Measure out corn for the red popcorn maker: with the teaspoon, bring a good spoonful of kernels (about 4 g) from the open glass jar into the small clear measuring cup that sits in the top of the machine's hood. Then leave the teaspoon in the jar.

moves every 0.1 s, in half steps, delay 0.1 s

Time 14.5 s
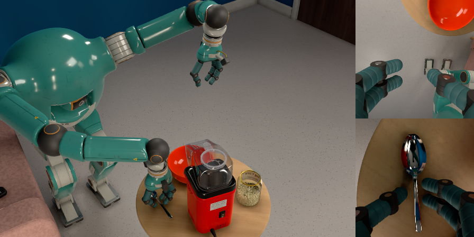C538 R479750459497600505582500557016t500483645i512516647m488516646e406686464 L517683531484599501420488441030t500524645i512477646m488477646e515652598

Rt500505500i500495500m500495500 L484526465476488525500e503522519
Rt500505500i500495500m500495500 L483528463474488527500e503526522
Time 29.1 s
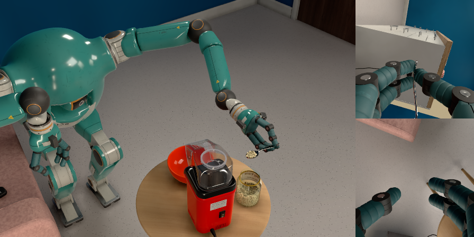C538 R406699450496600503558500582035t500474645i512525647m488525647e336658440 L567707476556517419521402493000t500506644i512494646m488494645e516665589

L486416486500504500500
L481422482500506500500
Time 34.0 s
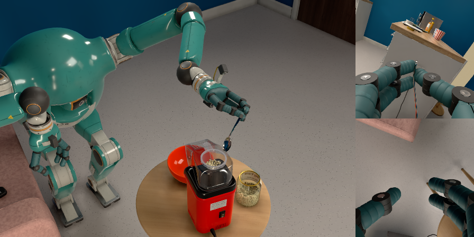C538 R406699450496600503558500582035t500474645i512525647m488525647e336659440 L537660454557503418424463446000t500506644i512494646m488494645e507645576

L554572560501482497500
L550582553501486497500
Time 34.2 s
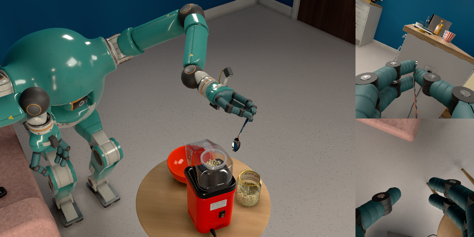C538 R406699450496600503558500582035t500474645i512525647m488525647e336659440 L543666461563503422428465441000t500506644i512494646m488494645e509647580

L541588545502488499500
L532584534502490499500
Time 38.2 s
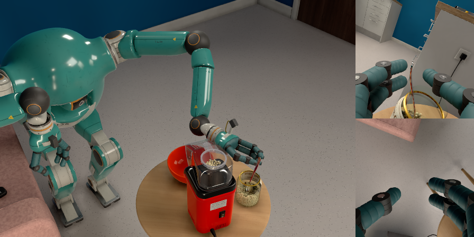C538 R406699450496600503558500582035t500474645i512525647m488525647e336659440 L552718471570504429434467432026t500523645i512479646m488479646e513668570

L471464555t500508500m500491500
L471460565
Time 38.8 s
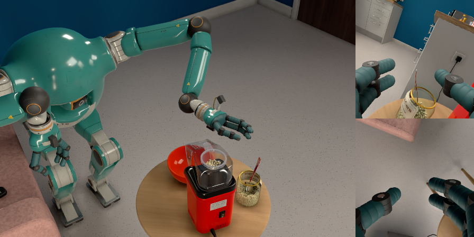C538 R406699450496600503558500582035t500474645i512525647m488525647e336658440 L544707489570504429434467432049t500534645i512468647m488467646e516663591

hold
L500500500
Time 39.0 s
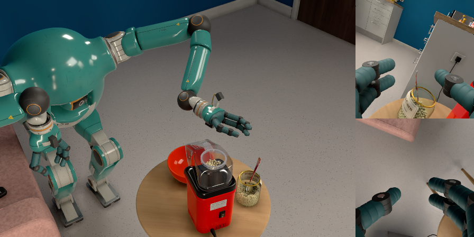C538 R406699450496600503558500582035t500474645i512525647m488525647e336658440 L543706491570504429434467432049t500534645i512468647m488467646e516663594

hold
L500500500
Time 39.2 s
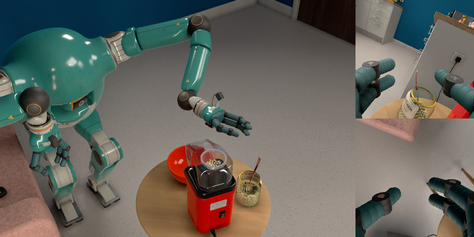C538 R406699450496600503558500582035t500474645i512525647m488525647e336658440 L543706491570504429434467432049t500534645i512468647m488467646e516663594

hold
hold
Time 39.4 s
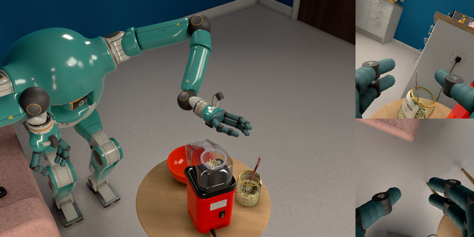C538 R406699450496600503558500582035t500474645i512525647m488525647e336658440 L543706491570504429434467432049t500534645i512468647m488467646e516663594

hold
hold
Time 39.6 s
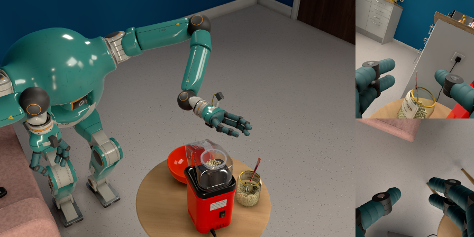C538 R406699450496600503558500582035t500474645i512525647m488525647e336658440 L543706491570504429434467432049t500534645i512468647m488467646e516663594

hold
hold
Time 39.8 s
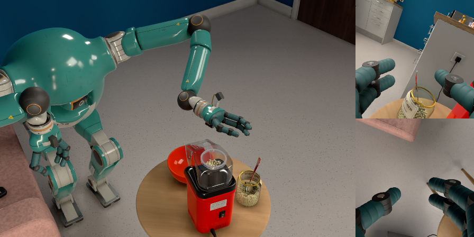C538 R406699450496600503558500582035t500474645i512525647m488525647e336658440 L543706491570504429434467432049t500534645i512468647m488467646e516663594

hold
hold
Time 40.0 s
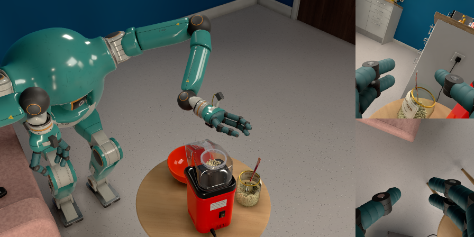C538 R406699450496600503558500582035t500474645i512525647m488525647e336658440 L543706491570504429434467432049t500534645i512468647m488467646e516663594

hold
hold
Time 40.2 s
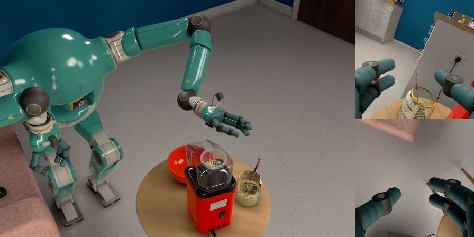C538 R406699450496600503558500582035t500474645i512525647m488525647e336658440 L543706491570504429434467432049t500534645i512468647m488467646e516663594

hold
hold
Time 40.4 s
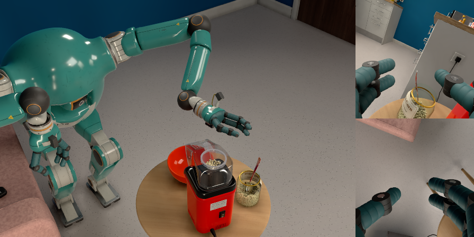C538 R406699450496600503558500582035t500474645i512525647m488525647e336658440 L543706490570504429434467432049t500534645i512468647m488467646e516663594

hold
hold
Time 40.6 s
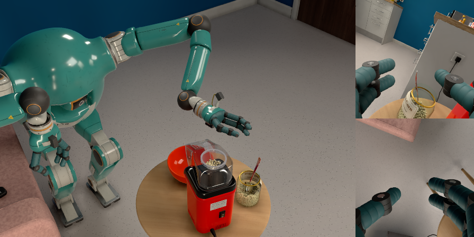C538 R406699450496600503558500582035t500474645i512525647m488525647e336658440 L543706490570504429434467432049t500534645i512468647m488467646e516663594

done
